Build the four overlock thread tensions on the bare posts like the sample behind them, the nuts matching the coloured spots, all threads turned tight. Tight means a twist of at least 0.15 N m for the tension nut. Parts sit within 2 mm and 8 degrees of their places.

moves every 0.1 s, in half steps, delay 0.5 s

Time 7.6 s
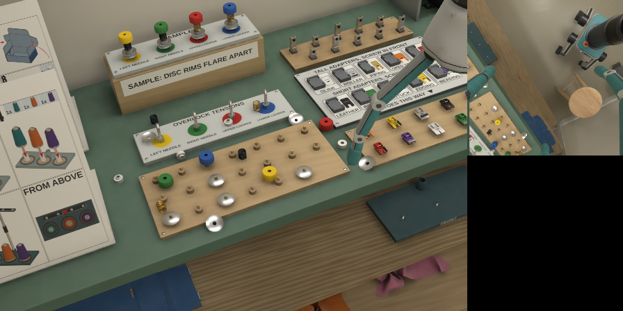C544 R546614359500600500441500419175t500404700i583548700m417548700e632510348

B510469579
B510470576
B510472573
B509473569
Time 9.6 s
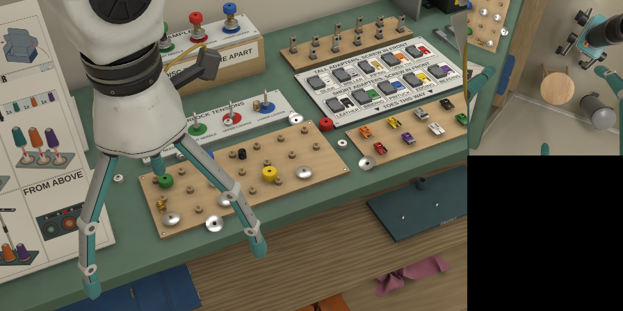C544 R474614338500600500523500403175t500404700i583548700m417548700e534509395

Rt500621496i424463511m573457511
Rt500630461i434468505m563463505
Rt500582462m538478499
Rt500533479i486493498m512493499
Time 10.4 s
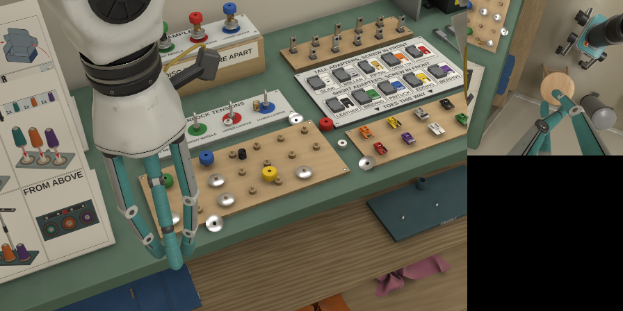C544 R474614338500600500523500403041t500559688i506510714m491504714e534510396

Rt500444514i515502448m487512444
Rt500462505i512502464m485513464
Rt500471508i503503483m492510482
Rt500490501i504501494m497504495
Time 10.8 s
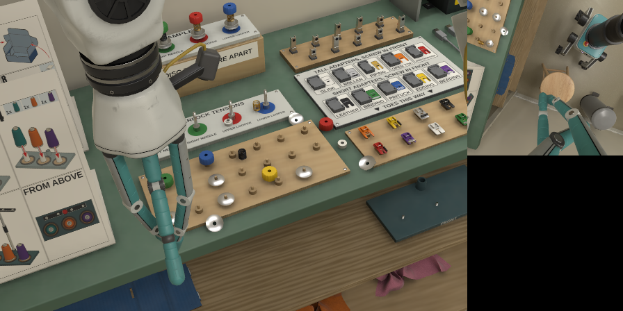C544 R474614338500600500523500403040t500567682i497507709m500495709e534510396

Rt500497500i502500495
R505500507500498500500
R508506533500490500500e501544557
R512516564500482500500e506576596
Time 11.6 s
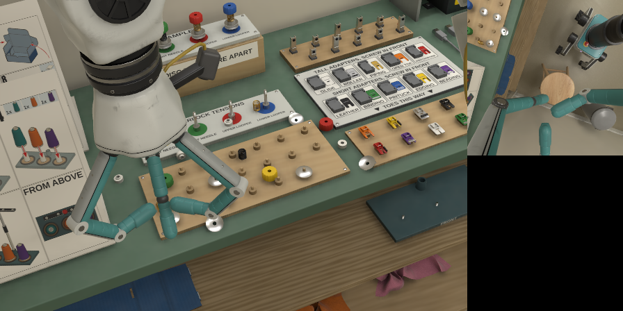C544 R474614339500600500524500403008t500500700i513508646m486508646e534510396

R526554616502468500500
R528556612502468500500
R530556613504468501500
R534556613504468501500
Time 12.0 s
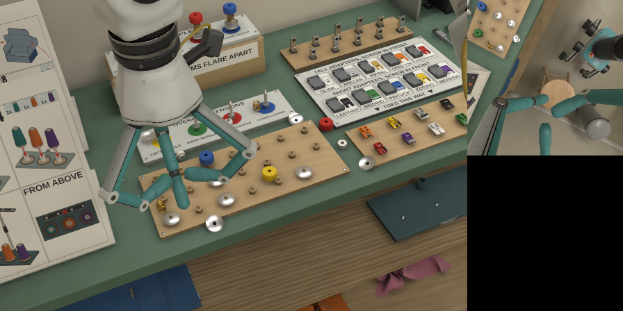C544 R476620355500600499537499407008t500500700i513508646m486508646e538523413

R534554615504468501500
R538554616502468500500
R540556614502468500500
R542556614502468500500
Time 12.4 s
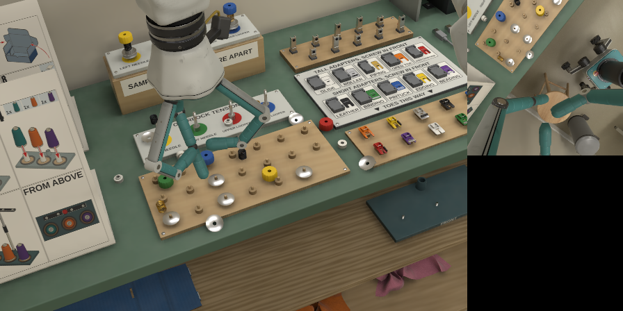C544 R480630375500600498554499416008t500500700i513508646m486508646e548540428

R542556612502468500500
R544556612502466500500
R546556611502466500500
R550556611502466500500
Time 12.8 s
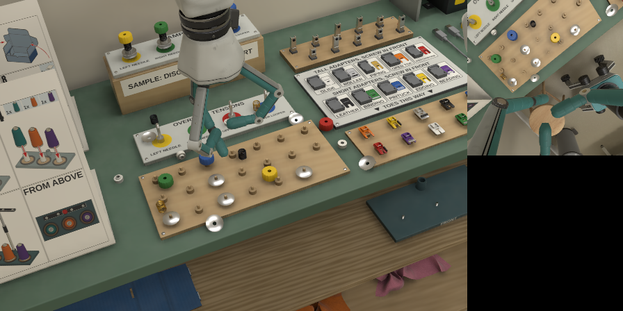C544 R485640395500600499569499428008t500500700i513508646m486508646e562545432

R553556609502468500500
R553556607502468500500
R555556608502468500500
R557556606502466500500
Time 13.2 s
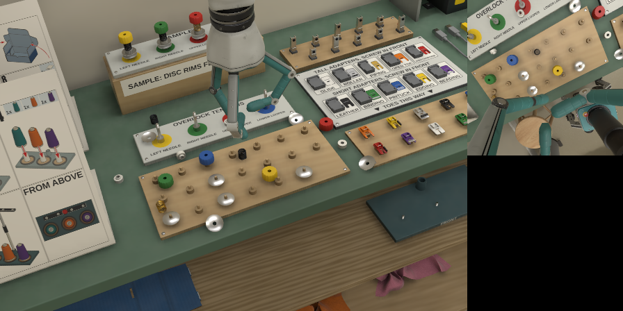C544 R492650415500600499582500443008t500500700i513508646m486508646e573545431

R559556604502466500500
R558554600502468500500
R553550587502472500500
R544542570502478500500e511538511
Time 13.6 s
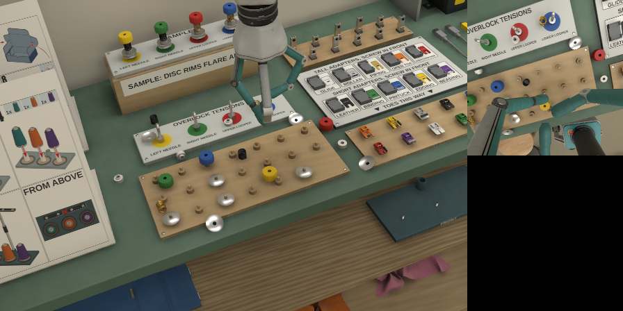C544 R501660434500600499591500459008t500500700i513508646m486508646e581547431

R527526540502486500500
hold
hold
hold
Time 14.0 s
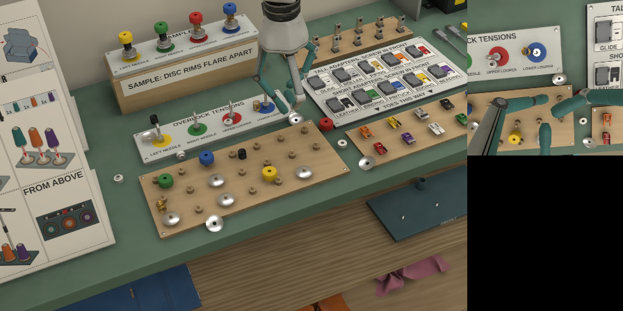C544 R510670452500600499597500478008t500500700i513508646m486508646e586551432

hold
hold
hold
R499494496
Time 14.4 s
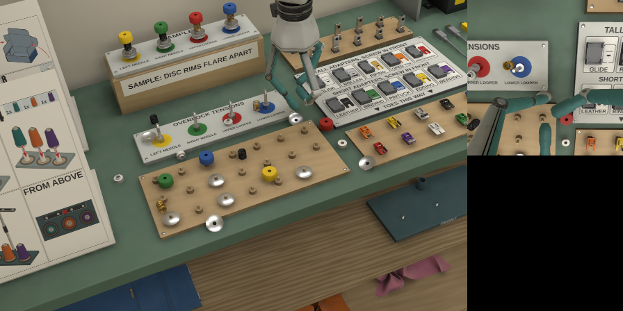C544 R515675460500600500599500486008t500500700i513508646m486508646e588555433

hold
hold
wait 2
R501500496
R501504494
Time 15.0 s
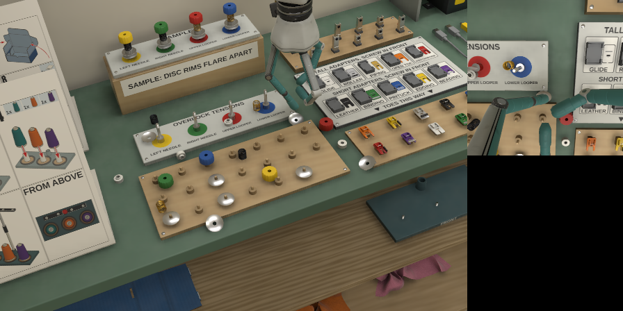C544 R515675459500600500599500486008t500500700i513508646m486508646e588555433

R501510492
R499512492
R499512492
R501510492
R501510494
R501512496
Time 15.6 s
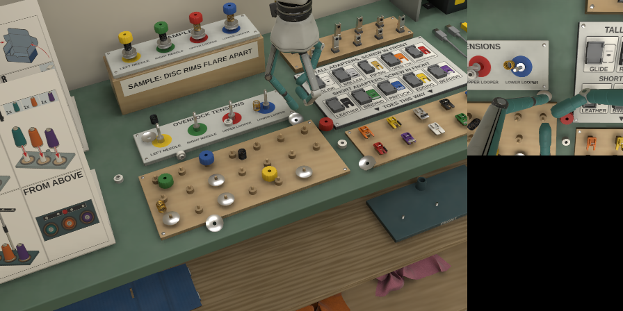C544 R515675459500600500599500486008t500500700i513508646m486508646e588555433

R500512498
R500512498
R500512498
R501510496
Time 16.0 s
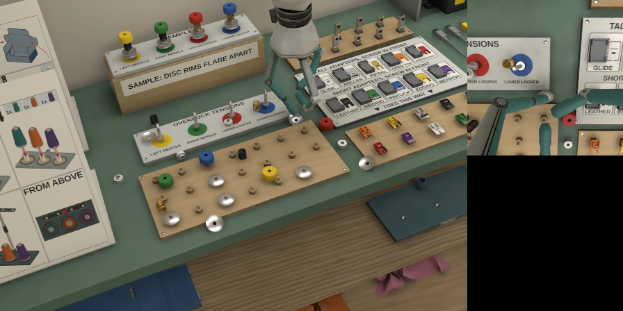C544 R514677458500600500599500486008t500500700i513508646m486508646e587555433

R500496498
Rt500497501
Rt500497502
hold
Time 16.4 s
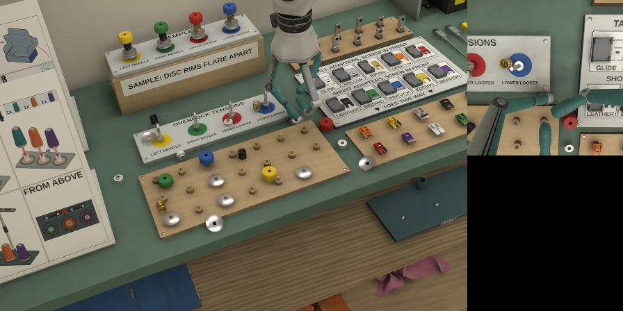C544 R514680458500600500599500486008t500500700i513508646m486508646e586556434

Rt500498501
hold
hold
R501500496
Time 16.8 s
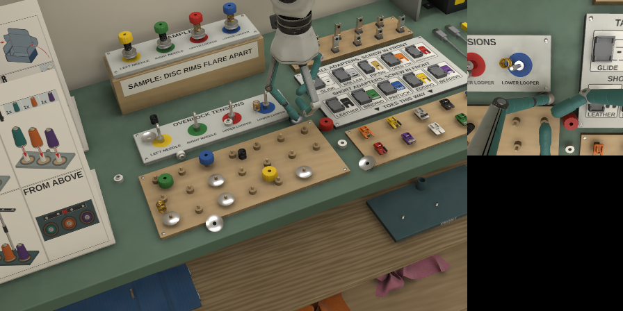C544 R514680458500600500599500486009t500501699i513508646m486508646e586556434

R502502498
R510504501
R519504506
R527506511
R526506515
R520506521
R509504525
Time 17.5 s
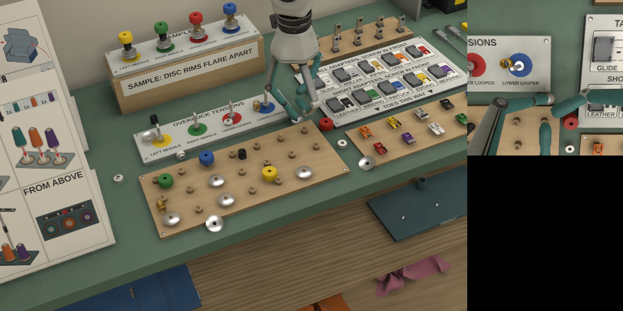C544 R514680458500600500599500486008t500500700i513508646m486508646e586556434

R500500530
R492498533
R485496542
R480498548
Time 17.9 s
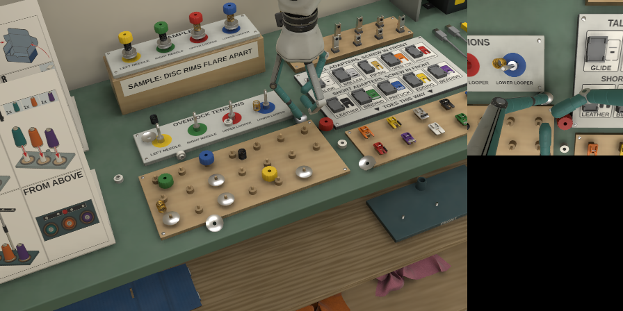C544 R517680459499600500599501486008t500499700i513508646m486508646e588556433

R477498558t500501500
R474498561
R474496563500500500500e460542517
R472496563e458544517
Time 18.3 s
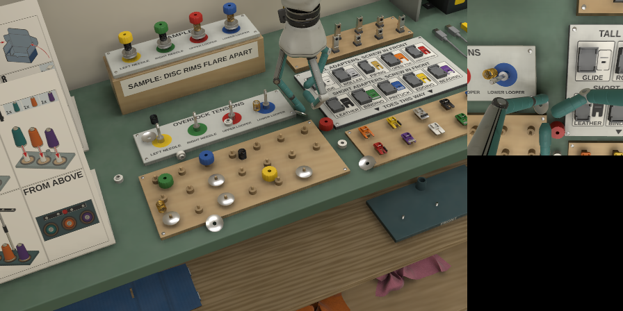C544 R518681464500600500599500486008t500499700i513508646m486508646e587557434

R474496561
R473496555
R472498545
R476498529
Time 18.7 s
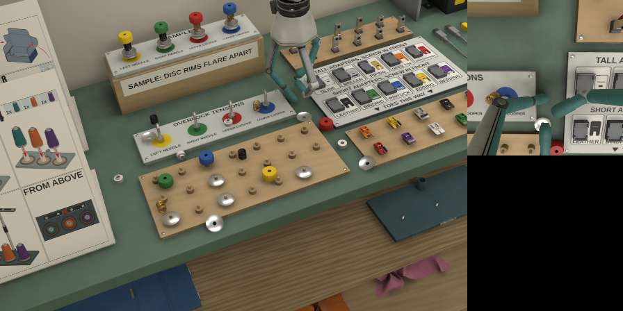C544 R515681474500600500599500486008t500500700i513508646m486508646e582561436

R486496514
R494490503
R500478500
R502466498
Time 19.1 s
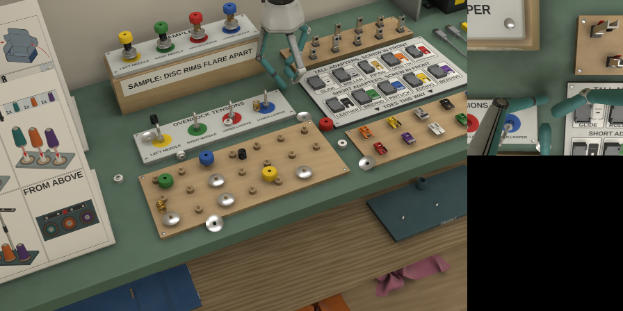C544 R510681485500600499599500486008t500500700i513508646m486508646e576567438

R502460498
R502462496
R501474496
hold
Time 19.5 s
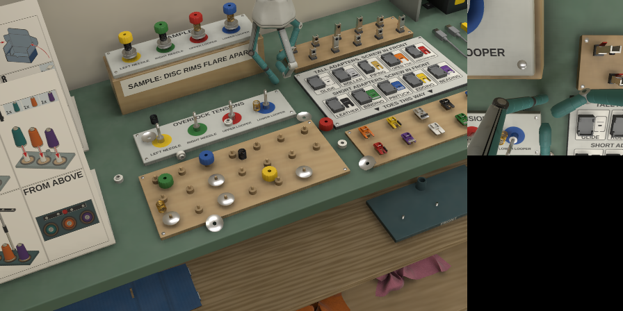C544 R506681489500600499599500486008t500500700i513508646m486508646e572569439

hold
hold
hold
hold
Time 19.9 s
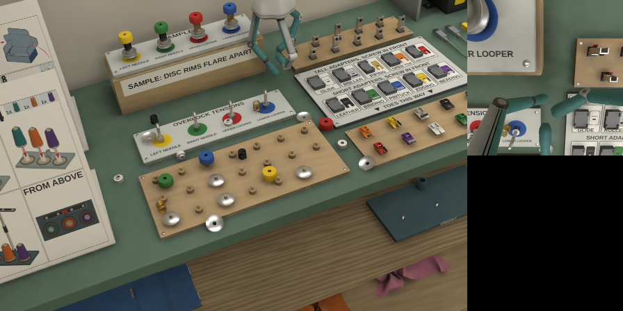C544 R506675489500600500599500486008t500500700i513508646m486508646e574567439

hold
R502498498
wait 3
R511494473500494500500
R520492450500488500500
R532494423500482500500e546480490
R540502406500478500500e552480486
R541508396500474500500e552480484
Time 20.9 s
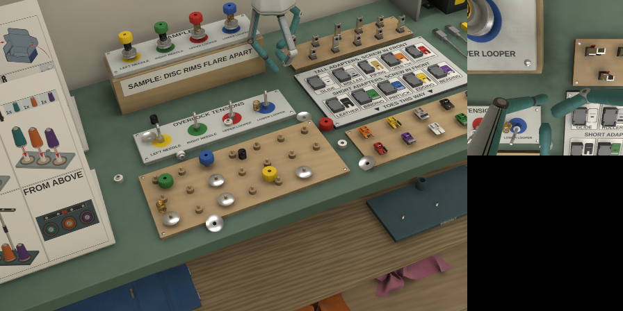C544 R507674489500600500599500486008t500500700i513508646m486508646e574566438

R541512396500474500500e548480484
R538512406500476500500e538486487
R532514423498480500500
R520510450
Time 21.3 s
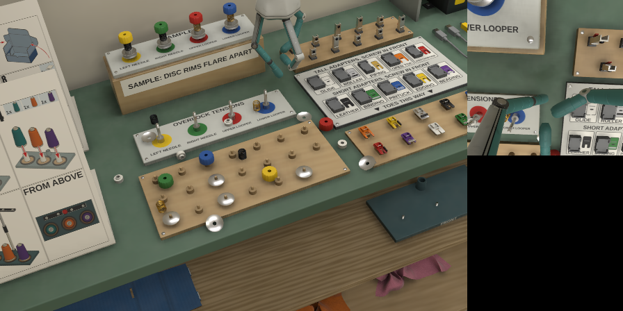C544 R509673483500600500600500491008t500500700i513508646m486508646e579563437

hold
hold
hold
hold
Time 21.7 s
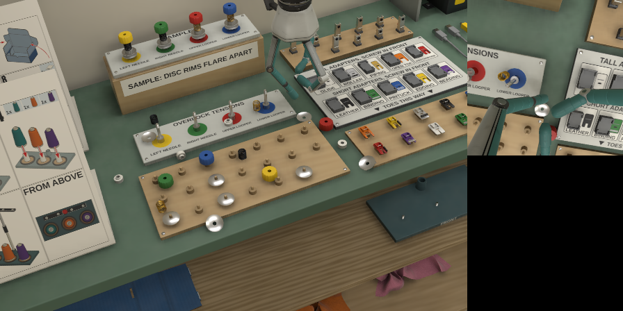C544 R516675466500600501600500506008t500500700i513508646m486508646e589558434

hold
hold
R500502498
R498506498
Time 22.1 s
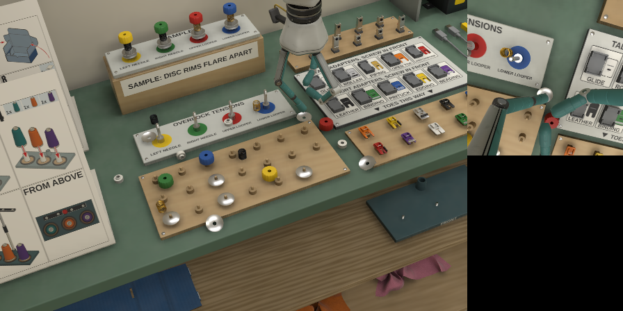C544 R519677460500600500599500511008t500500700i513508646m486508646e591557433

R498510498
R498512498
R500512498
R500512498
R502508498
R500506498
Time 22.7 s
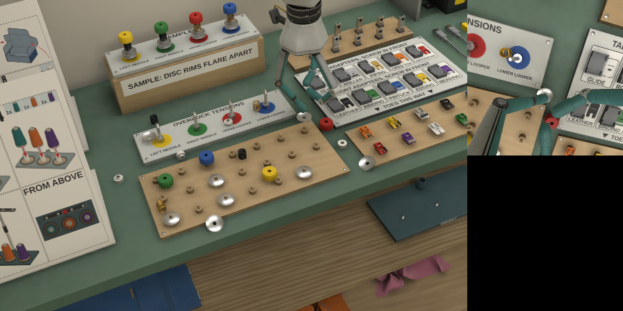C544 R519678460500600500599500511008t500500700i513508646m486508646e591557433

R500504498
R501504496
R501506496
R500498498t500499500
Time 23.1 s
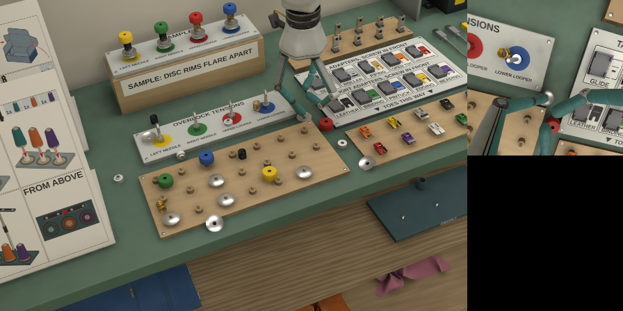C544 R518680460500600500599500511008t500500700i513508646m486508646e590558433

hold
hold
hold
hold
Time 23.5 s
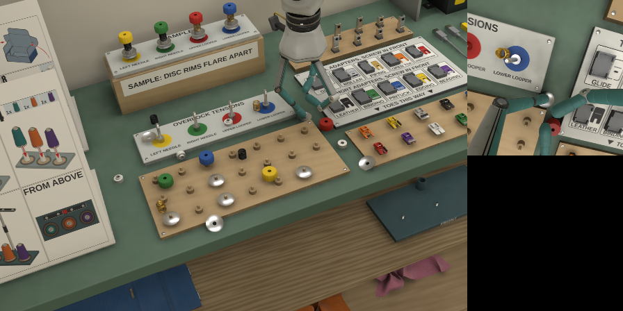C544 R518681460500600500599500511009t500501700i513508646m486508646e589558434

Rt500499500
hold
R501500496
R501502496
hold
R500498498
Rt500499501
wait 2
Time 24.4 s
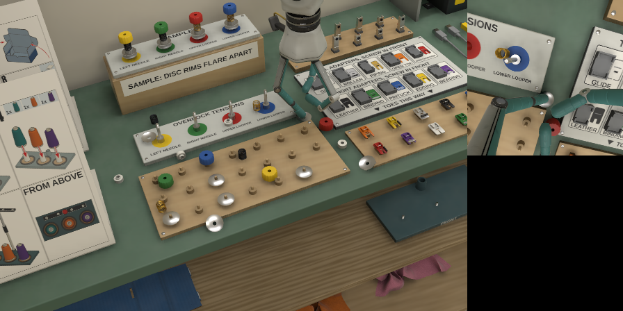C544 R518681460500600500599500511008t500500699i513508646m486508646e589558434

hold
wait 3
Rt500499501
R502500500
R501500510
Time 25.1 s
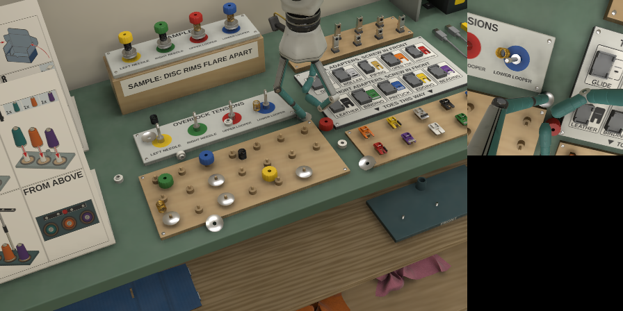C544 R518681460500600500599500511008t500500700i513508646m486508646e589558434

R501502526
R493502543
R485502555
R478502560
R476500563
R476500565t500497501
R474500565
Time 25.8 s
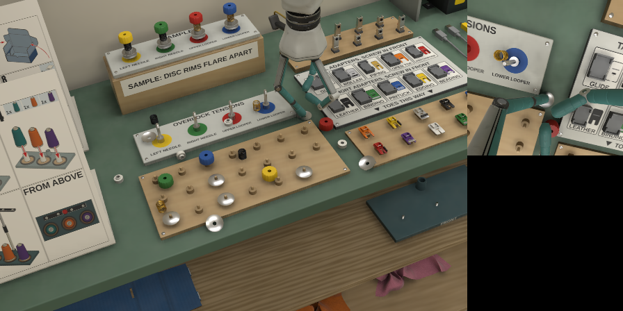C544 R518681462500600500599500511008t500501700i513508646m486508646e589559434

R472500563
R470500559
R471500551
R473502537
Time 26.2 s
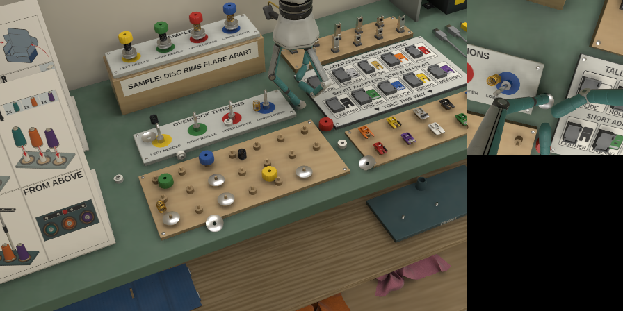C544 R515681472500600499599500511009t500501700i513508646m486508646e585562436

R481502522t500497500
R489498509e481522506
R496486501t500497501
R498472498
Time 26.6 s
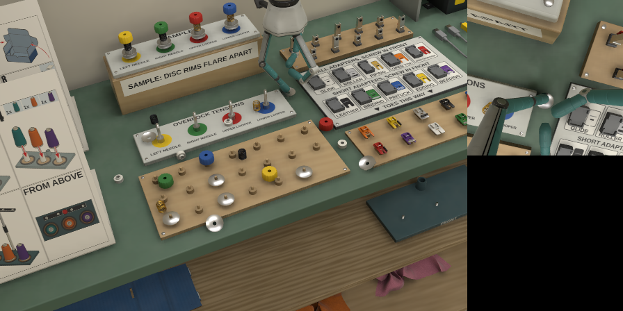C544 R511681483500600499599500511008t500500700i513508646m486508646e578567438

R501460496t500500501
R501460496t500502500
R501470496t500502499
hold
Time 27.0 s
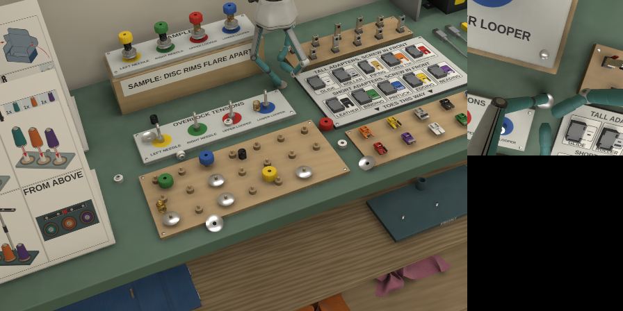C544 R507681489500600499599500511008t500500699i513508646m486508646e573570439

hold
hold
R516492470
R534488442
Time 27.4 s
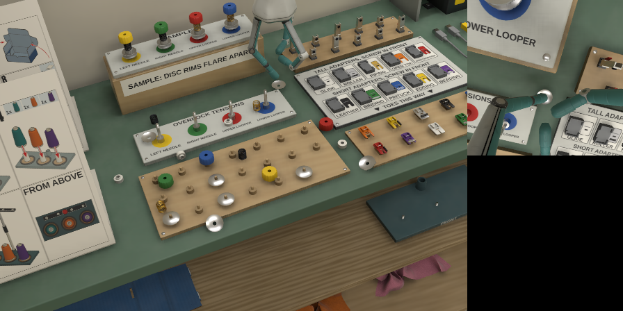C544 R507676489500600500599500511009t500498700i513508646m486508646e575568439

R551488412
R562492393e571464477
R565500383500500500500e572466475
R567502382e566466472
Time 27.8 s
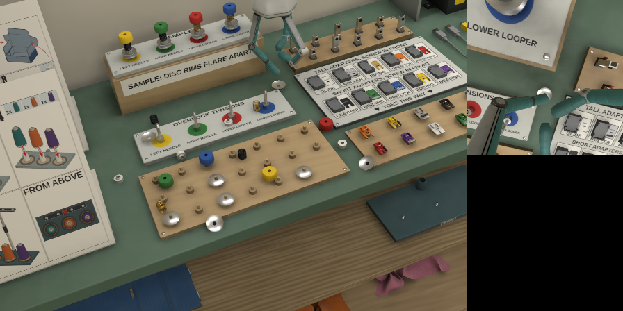C544 R507675489500600500599500511008t500500699i513508646m486508646e575568438

R569504382e562466470
R569504382e556466469
R568504380e553468466
R567504382e549468466
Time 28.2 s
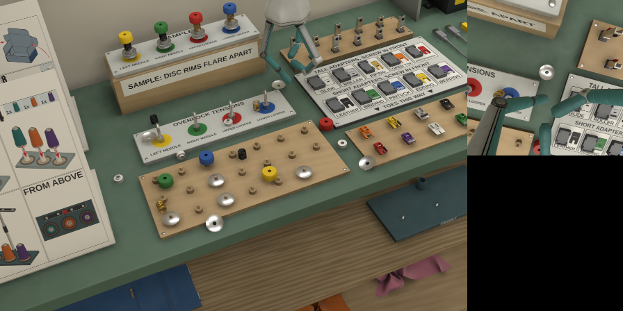C544 R514674477500600500599500511008t500500699i513508646m486508646e585561435

R567504382e545470465
R565504383e540470467
R560506395e532476472
R550508410e521482478
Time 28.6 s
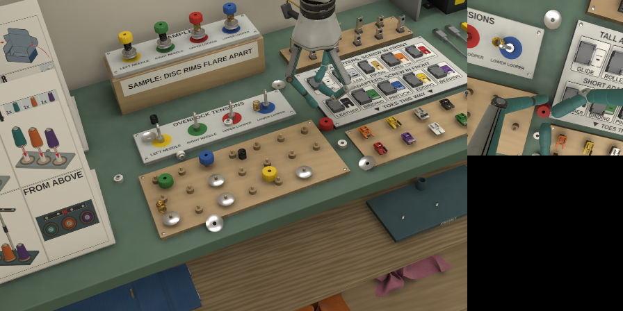C544 R526675457500600501599500511008t500500699i513508646m486508646e598553429

R530504441e511492489
R514502470e502500498
Re498506504
hold
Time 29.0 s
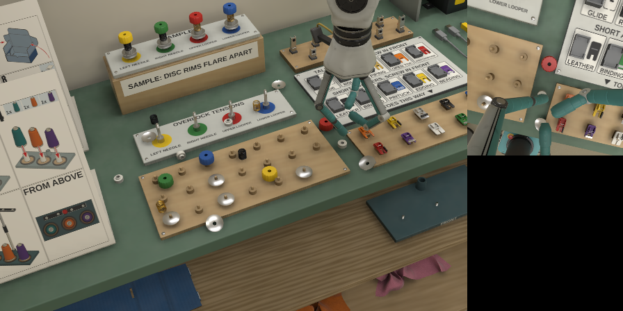C544 R537675437499600501599500511008t500500699i513508646m486508646e606546422

hold
hold
hold
hold
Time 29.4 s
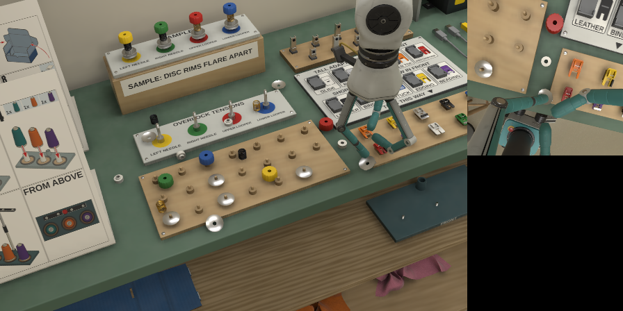C544 R544677425499600500599500511008t500500699i513508646m486508646e610543419

hold
R498498500
hold
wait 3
R501500496
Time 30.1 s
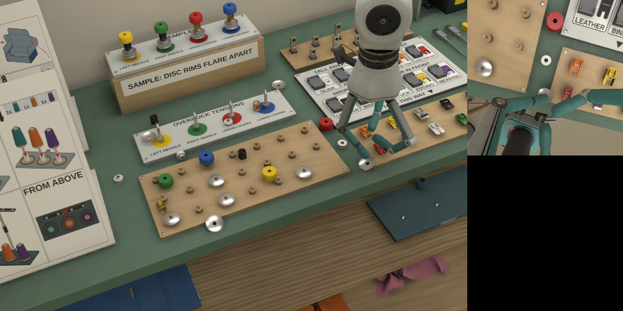C544 R544677425500600500599500511008t500500699i513508646m486508646e610543419

R499506496
R499510494
R499512496
R498512498
R500510498
R500508498
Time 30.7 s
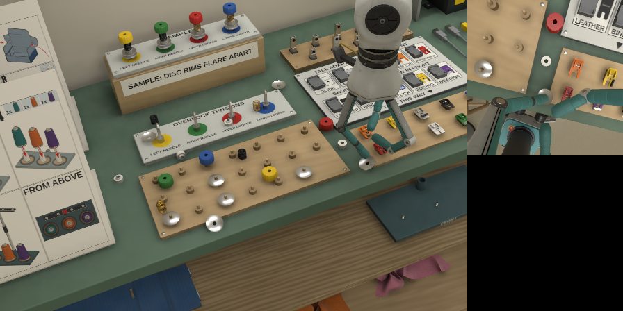C544 R544677425500600500599500511008t500500699i513508646m486508646e610543419

R500506498
R498504498
R499504496
R499504496
